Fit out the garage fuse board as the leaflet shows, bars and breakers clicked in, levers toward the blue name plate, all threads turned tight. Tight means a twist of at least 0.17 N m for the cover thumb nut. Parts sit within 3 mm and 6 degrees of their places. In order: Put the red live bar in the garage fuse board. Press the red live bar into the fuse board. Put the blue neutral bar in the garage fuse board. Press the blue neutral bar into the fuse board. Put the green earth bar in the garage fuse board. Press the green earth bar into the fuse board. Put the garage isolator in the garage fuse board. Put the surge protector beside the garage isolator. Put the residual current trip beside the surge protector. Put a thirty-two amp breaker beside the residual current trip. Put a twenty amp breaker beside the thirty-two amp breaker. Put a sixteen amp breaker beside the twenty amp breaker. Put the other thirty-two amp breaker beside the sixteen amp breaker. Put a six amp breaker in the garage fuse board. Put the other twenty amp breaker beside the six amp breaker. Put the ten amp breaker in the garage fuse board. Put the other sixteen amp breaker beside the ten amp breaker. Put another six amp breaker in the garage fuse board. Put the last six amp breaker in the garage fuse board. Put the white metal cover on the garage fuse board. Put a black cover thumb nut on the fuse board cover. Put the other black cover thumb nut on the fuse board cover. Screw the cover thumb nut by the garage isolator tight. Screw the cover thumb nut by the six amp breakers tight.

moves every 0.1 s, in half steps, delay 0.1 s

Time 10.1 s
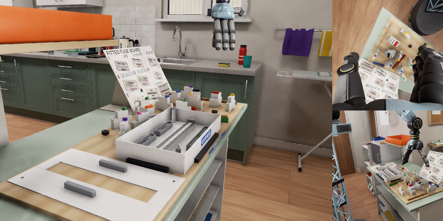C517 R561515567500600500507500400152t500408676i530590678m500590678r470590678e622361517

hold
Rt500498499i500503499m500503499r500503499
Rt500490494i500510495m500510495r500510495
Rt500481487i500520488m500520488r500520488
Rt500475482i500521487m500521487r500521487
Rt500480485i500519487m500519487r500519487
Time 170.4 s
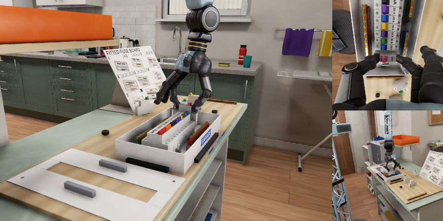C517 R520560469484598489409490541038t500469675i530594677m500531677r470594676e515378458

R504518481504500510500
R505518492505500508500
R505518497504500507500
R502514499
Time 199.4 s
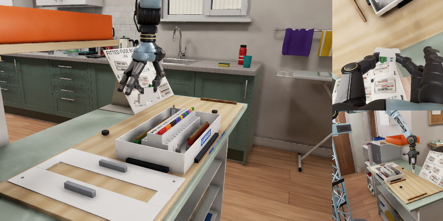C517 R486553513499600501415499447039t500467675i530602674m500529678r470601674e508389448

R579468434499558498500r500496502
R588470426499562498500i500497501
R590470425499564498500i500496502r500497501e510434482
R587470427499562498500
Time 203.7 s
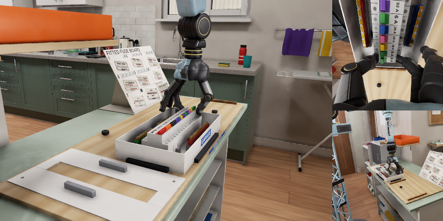C517 R524566479500600501409499541038t500468675i530594676m500529677r470594677e510385451

R499490498
Rt500528490m500459482
hold
Rt500527491m500460483
R499492498t500514496m500479493
R499494498t500500499m500499500
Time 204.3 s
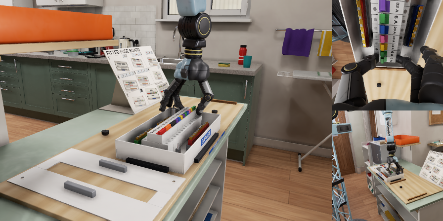C517 R524566479500600501409499541039t500467675i530594676m500529678r470594677e510385450

R499490498t500500499m500500499
R499478498t500500499m500500499
R499456498t500500499m500500499
R498432497500502500500t500499500m500501500e521428503
R495416489500506500500t500495501i500509496m500506501r500509496
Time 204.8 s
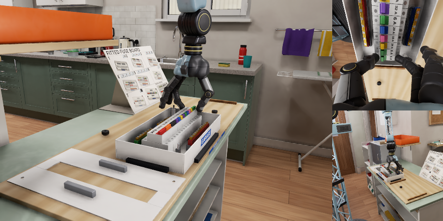C517 R523560479499600501409499541042t500466674i530594676m500530677r470594677e512377450

R487414475500512500500t500491501i500517491m500510501r500519490
R475426459500520500500t500488501i500517490m500512501r500522486
R465450444499528498500i500516489m500510500r500518487e535436518
R453480425499536498500i500514490r500512491e517470508
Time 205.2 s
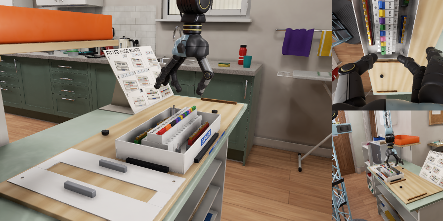C517 R520544473499600502414498550062t500456676i530611667m500541678r470614666e519360451

R441506409500544500500i500510492r500508494
R435522396498550501500i500506495
R430526391498552501500
R429526394498554501500i500502498r500501499
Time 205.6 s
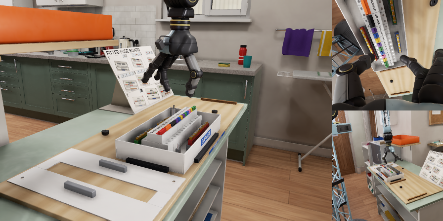C517 R508545455500600501434499575069t500453676i530623658m500545678r470624658e515361444

R430526395498554501500r500501499
R431528392498552501500
R428526392499552503500
R429526394501552502500r500502498e469534425
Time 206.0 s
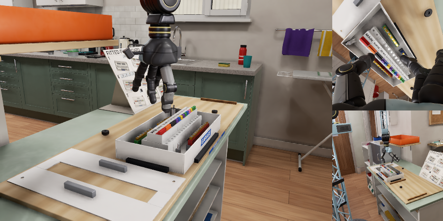C517 R494551434500600501466499594069t500453676i530624657m500545678r470623658e508367431

R430526395498552501500e474534432
R431526397498550501500e477536432
R433526396498550501500e477536425
R436524401501548502500e481536427
